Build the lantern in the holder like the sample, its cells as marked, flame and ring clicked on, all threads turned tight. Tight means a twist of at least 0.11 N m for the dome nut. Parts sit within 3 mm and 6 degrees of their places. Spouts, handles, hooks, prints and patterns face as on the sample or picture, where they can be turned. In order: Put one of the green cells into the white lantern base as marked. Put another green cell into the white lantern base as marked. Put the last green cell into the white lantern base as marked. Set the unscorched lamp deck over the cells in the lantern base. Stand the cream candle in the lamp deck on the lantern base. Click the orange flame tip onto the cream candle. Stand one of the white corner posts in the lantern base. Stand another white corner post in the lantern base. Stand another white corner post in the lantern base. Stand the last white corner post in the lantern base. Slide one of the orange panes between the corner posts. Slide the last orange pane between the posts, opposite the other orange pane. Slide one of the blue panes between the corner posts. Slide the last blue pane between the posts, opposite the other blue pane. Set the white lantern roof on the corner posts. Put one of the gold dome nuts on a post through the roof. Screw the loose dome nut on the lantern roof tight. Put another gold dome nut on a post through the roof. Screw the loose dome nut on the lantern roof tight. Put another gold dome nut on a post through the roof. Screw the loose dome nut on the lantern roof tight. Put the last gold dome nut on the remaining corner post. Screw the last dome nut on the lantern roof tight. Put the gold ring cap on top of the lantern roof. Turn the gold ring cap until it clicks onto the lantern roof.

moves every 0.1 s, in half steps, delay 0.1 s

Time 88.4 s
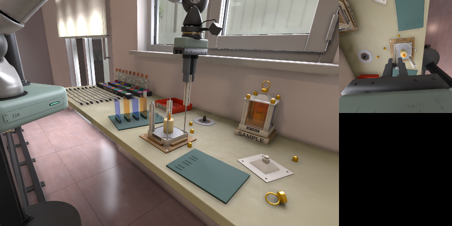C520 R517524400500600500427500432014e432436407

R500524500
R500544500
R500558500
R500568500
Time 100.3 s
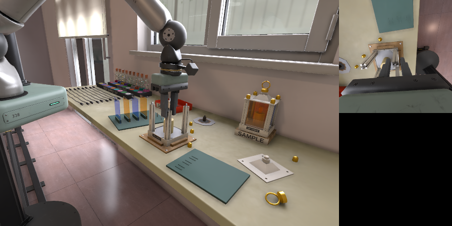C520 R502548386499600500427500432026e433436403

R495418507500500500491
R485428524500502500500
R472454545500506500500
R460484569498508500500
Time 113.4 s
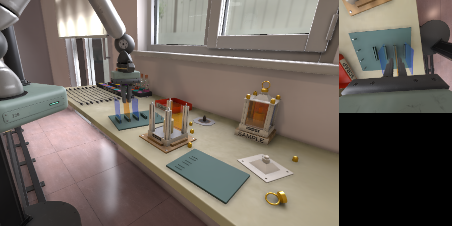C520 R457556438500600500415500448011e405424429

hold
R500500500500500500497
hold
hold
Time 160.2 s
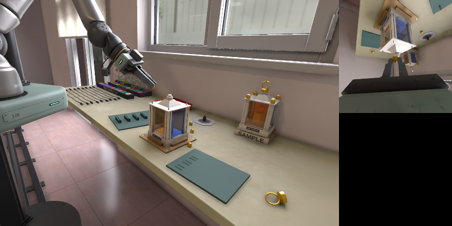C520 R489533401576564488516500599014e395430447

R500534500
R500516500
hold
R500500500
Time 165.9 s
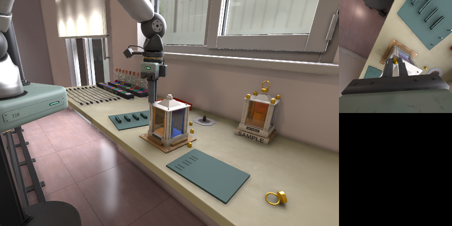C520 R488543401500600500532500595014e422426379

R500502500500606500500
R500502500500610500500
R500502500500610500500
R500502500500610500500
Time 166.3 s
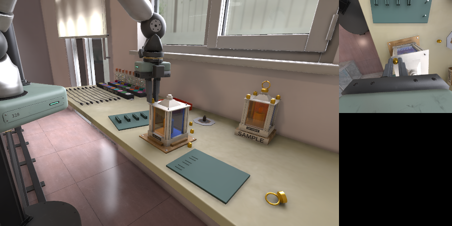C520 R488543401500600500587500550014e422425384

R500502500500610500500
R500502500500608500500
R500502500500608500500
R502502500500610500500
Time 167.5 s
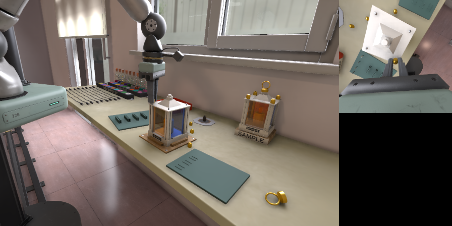C520 R488543401500600500460500408014e420425406

R500502500500610500500
R500502500500610498500
R500502500500610500500e498512543
R500502500500608500500
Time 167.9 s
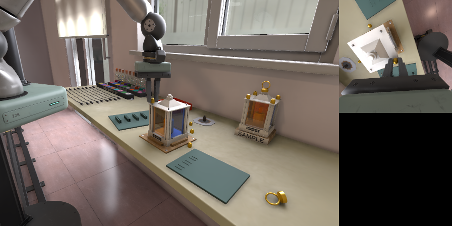C520 R488543401500600500402500479014e419427416

R500502500500608500500
R500502500500610500500
R500502500500610500500
R500502500500610500500
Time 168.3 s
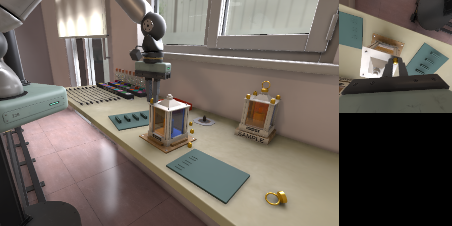C520 R488543401500600500419500559014e419431424

R500502500500608500500
R500502500500598500500e500526542
R500502500500558500500
R500502500500520500500
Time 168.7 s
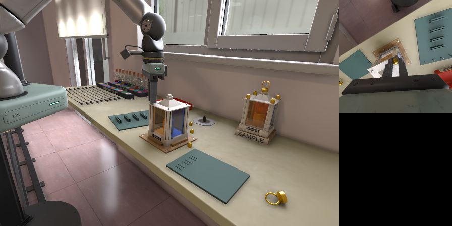C520 R488543401501600500471500596014e419434431

hold
hold
R500502500500498500510
R500502500500498500505
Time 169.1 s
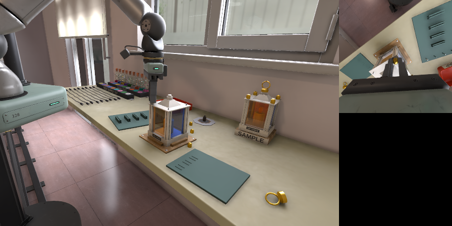C520 R488543401501600500474500597014e419435432

hold
hold
R500498500500490500500
R500498500500450500500
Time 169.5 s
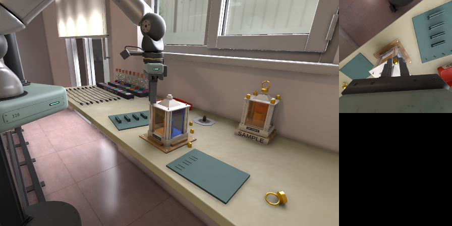C520 R488543401501600500473500596019e419435432

R500500500500410500500
R500500498498392500500
R500500500498390500500
R500500500500390500500
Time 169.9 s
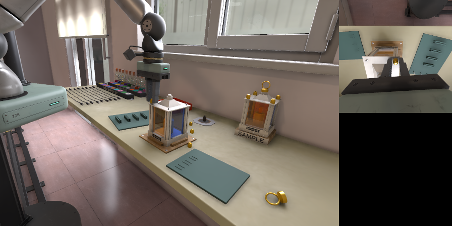C520 R488543401500600500419500558019e419431426

R500500500500390500500
R500500500500390500500
R500500500500392500500
R502500500500392500500
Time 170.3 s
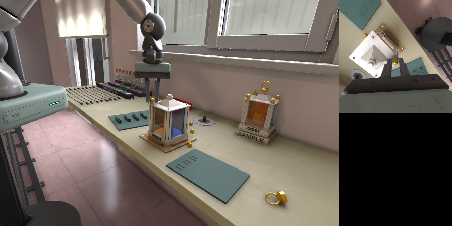C520 R488543401501600500405501469019e419427415

R500500500500390502500
R500500500500390500500e504494471
R500500500500392500500
R500500500500392500500
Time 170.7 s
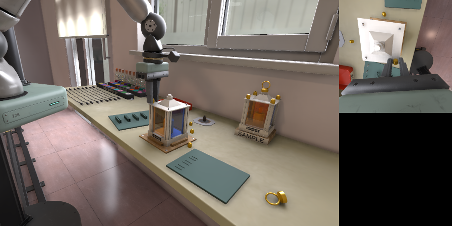C520 R488543401500600500450500413019e420426409

R500500498500390500500
R498500500500390500500
R500500502500392500500
R502500500500392500500
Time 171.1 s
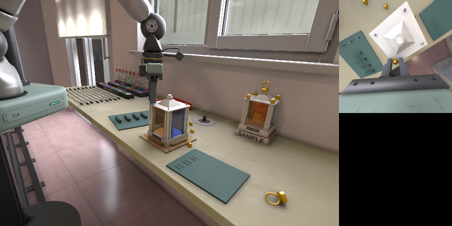C520 R488543401500600500541500409019e420424399

R500500500500390500500
R500500500500390500500
R500500500500390500500
R500500500500392500500
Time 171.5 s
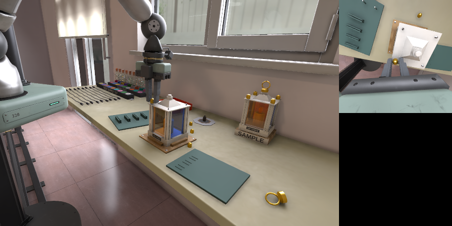C520 R488543401500600500595500470019e421424392

R500500500500392500500e500502476
R500500500500390500500
R498500500500390500500
R500500498500392500500
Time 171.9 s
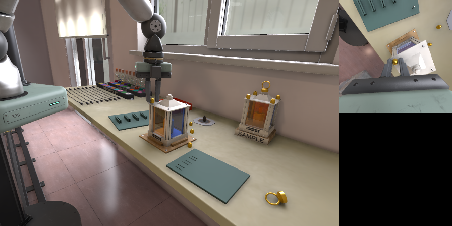C520 R488543401500600500591500541019e422425387

R500500500500392500500
R500500500500390500500
R500500500500400500500
R500500500500442500500
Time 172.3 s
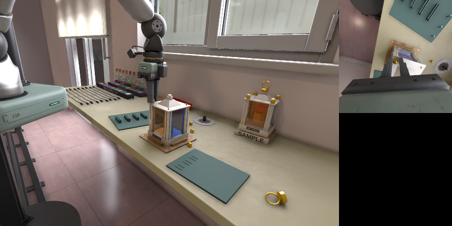C520 R488543401500600500531500595019e422426379

R500500500500482500500
hold
R500502500500500500481
hold
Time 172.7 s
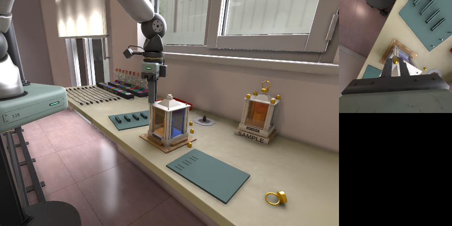C520 R488543401500600500515500599016e423427377

hold
hold
R500500500500512500500
R500500500502552500500
R500500500500590500500
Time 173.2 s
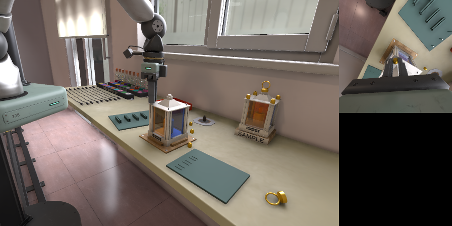C520 R488543401500600500519500598014e423427377

R500500500500606500500
R500500500500610500500
R500500500500610500500e496492541
R500500500500610500500
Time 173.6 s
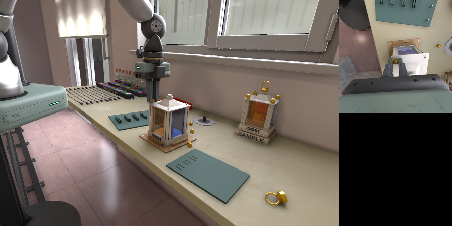C520 R488543401500600500581500559014e422425384

R500500502500608500500
R500500500500608500500
R502500500500610500500
R502500500500610500500
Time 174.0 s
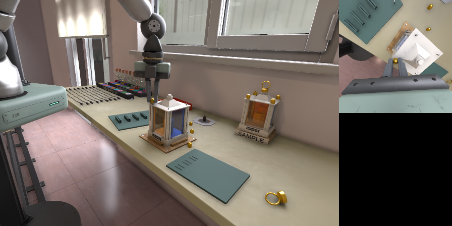C520 R488543401500600500598500480014e421424391

R500500500500610500500
R500500500500610500500
R502500500500610502500
R502500500500608502500
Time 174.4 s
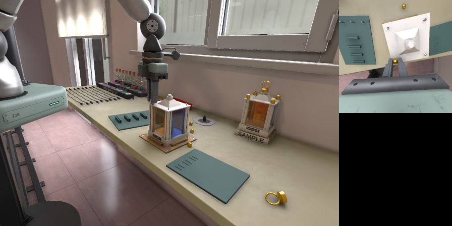C520 R488543401501600500550500413014e420424398

R500502500500608500500e498506541
R500502500500610500500
R500502500500610500500
R502500500500610500500
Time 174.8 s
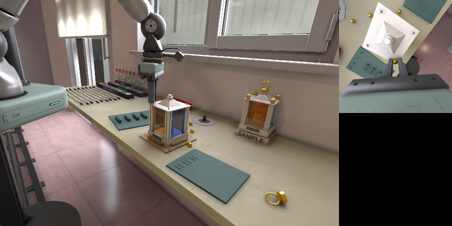C520 R488543401500600500459500409014e420425408

R502502500500610500500
R500502498500608500500
R500502498498608500500
R500502498498610500500
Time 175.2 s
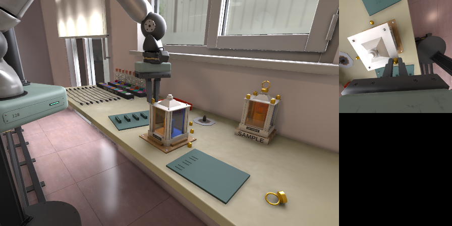C520 R488543401500600501405500469014e419427416

R500502500500610500500
R500502500500610500500e499518545
R500502500500608500500
R500502500500608500500
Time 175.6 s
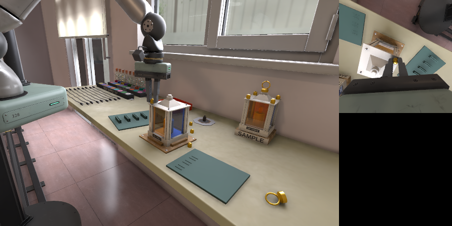C520 R488543401500600500413500550014e419431425

R500502498500608500500
R500500500500596500500
R500500500500558502500
hold
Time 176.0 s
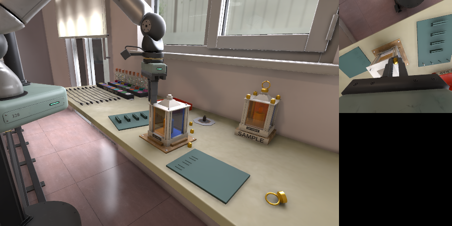C520 R488543401501600500470500595014e419435432

R500500500500502500500
hold
hold
R500500500500500500510
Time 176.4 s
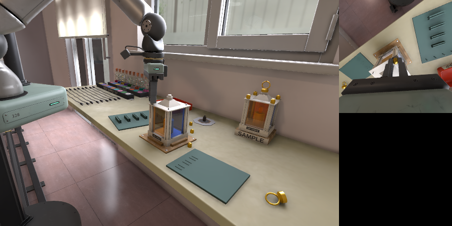C520 R488543401500600500473500596014e419435432

R500500500500500500506
hold
hold
R500500500500488500500
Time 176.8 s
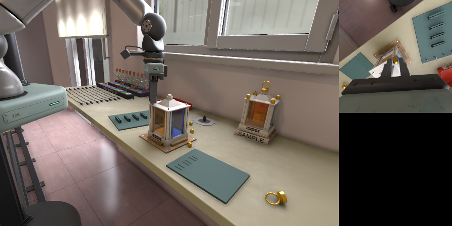C520 R488543401500600500473500596020e419435432

R500500500500448500500
R500500498500410500500
R500500500500394500500
R500500500500390500500e501484467
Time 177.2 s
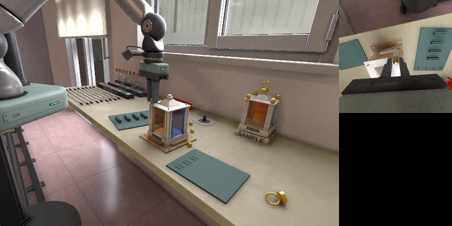C520 R488543401500600500432500573020e419432427

R500500500500390500500
R500500500500392500500
R500500500500392500500
R500500500500390500500
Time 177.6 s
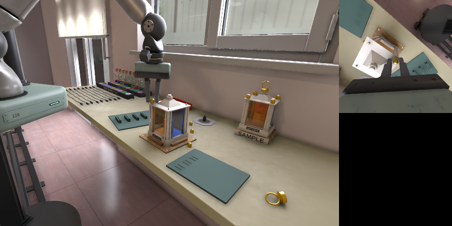C520 R488544401500600500401500489020e420428417

R500500500500390500500
R500500500500390500500
R500500500500390500500
R500500500500392500500
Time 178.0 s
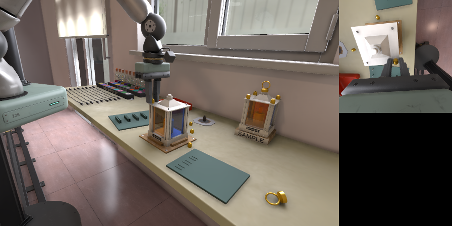C520 R488544401500600500434500425020e420426411

R500500500500392500500
R500498500500390500500
R500500500500390500500
R500500500500392500500e502498473
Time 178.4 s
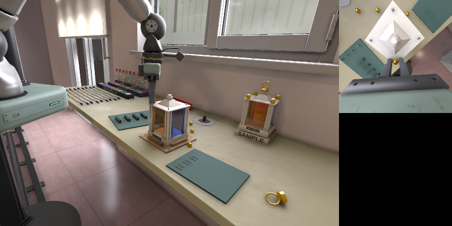C520 R488544401500600500522500403020e420424401

R500500500500392500500
R500500500500390500500
R500500500500390500500
R500500500500390500500
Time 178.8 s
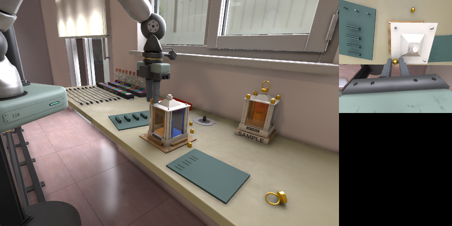C520 R488544401500600500587500451020e421424394

R500500500500392500500
R500500500500392500500
R500500500500390500500
R500500500500390500500
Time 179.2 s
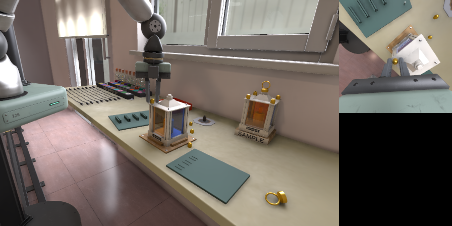C520 R488543401500600500595500532020e422425386

R500500500500392500500e502504473
R500500500500392500500
R500500500500390500500
R500500498500402500500
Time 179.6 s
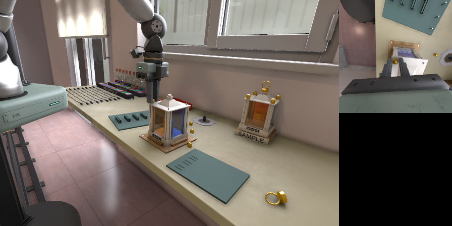C520 R488543401500600500549500587020e422426382

R500502500500442500500
R500502500500480500500
R500500500
R500498500500502500480
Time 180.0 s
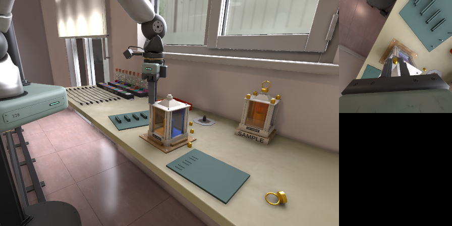C520 R488544401500600500514500599020e423427377

hold
R500500500
hold
R500500500500510500500
R500500500500550500500
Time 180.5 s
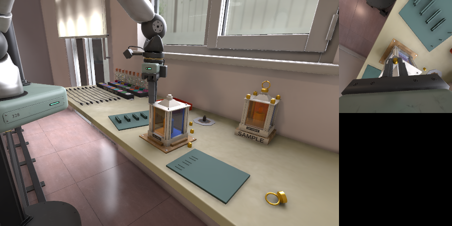C520 R488544401500600500516500599014e423427377

R500500500500590500500
R500500500500608500500
R500500500500610500500
R500500500500610500500
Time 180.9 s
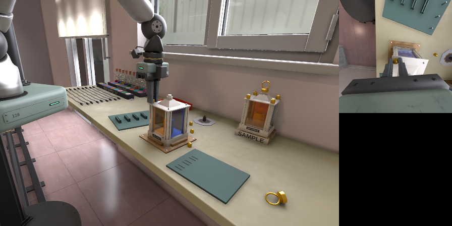C520 R488544401500600500574500568014e422425384

R500500500500608500500
R500500500500608500500
R500500500500610500500e496496541
R500500500500610500500
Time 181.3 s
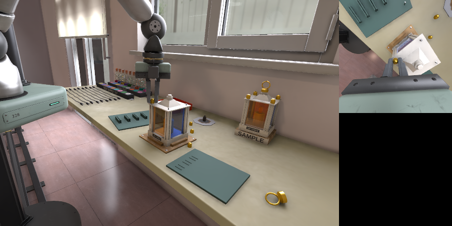C520 R488544401500600501600500491014e421424391

R500500502498610500500
R502500500498610500500
R502500500500608500500
R502500500500608500500
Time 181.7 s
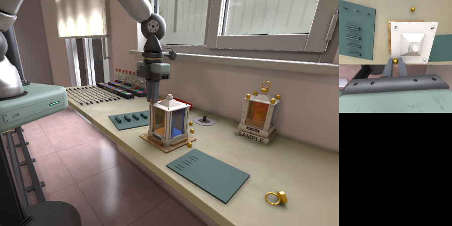C520 R488544401500600500559500420014e421424399

R500500500500608500500
R500500500500610500500
R500502500500610500500
R500500500500610500500
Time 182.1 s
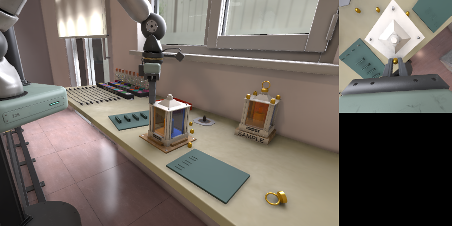C520 R488544401500600500480500402014e420425406

R502500500500610500500e498508541
R502500500500610500500
R500502500498608500500
R500502498498608500500
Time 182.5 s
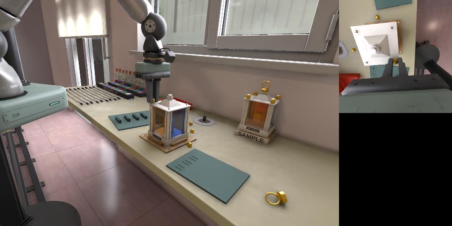C520 R488544401500600501420500441014e420426412

R500500498500610500500
R500500498500610500500
R500500500500608500500
R500502500498608500500e499520547
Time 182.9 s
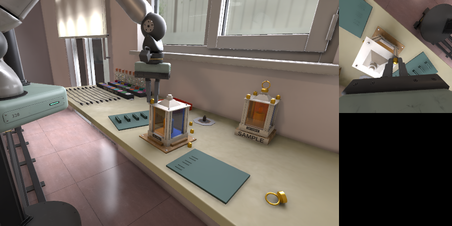C520 R488544401500600501405500530014e419430422

R500500500500610500500
R500500500500608500500
R500500500500596500500
R500500500500558500500
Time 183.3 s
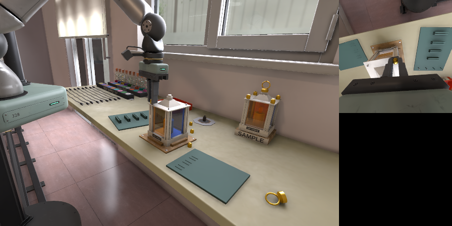C520 R488544401500600500449500586014e419433429

hold
hold
hold
R500500500500500500510
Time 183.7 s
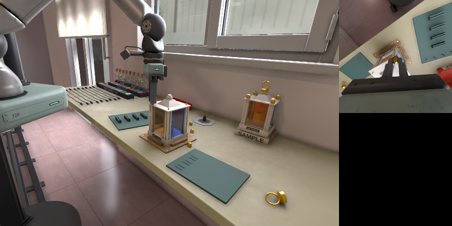C520 R488544401500600500472500596014e419435432

R500500500500500500505
hold
hold
hold
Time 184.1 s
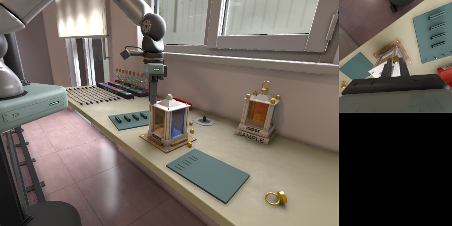C520 R488544401500600500472500596019e419435432

R500500500500470500500
R500500500500426500500
R500500498500400500500
R500500500500392500500e501484465
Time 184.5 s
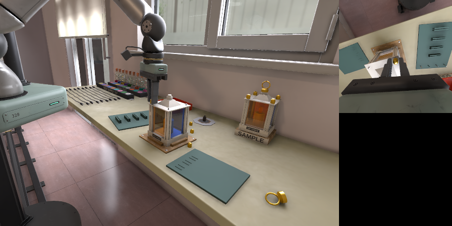C520 R488544401500600500440500580019e419433429

R500500500500390500500
R500500500500390500500
R500500500500390500500
R500500502500390500500
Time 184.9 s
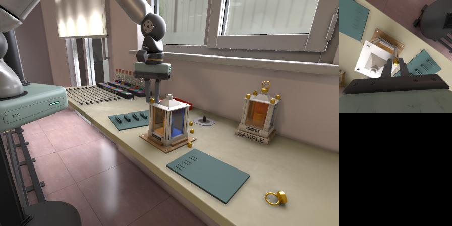C520 R488544401500600500400500498019e420428418

R500498500500390500500
R500500498500392500500
R500500500500392500500
R500500500500390500500
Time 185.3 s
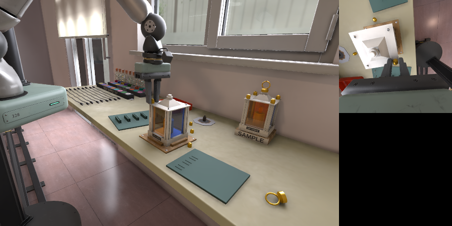C520 R488544401500600500435500424019e420426410

R500500500500390500500
R500500500500392500500
R500500500500392500500e502496473
R500500500500390500500
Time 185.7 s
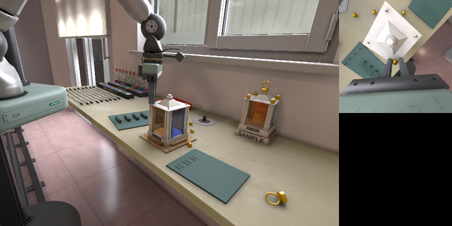C520 R488544401500600500502500400019e420425404

R500500502500390500500
R500500500500390500500
R500500500500390500500
R500500500500392500500
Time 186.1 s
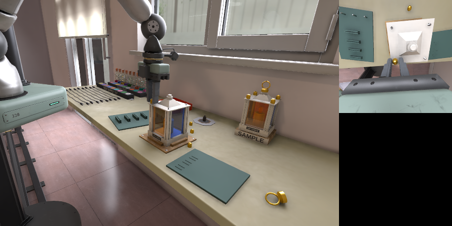C520 R488544401500600500576500435019e421424397

R500500500500392500500
R500500500500390500500
R500500500500390500500
R500500500500392500500
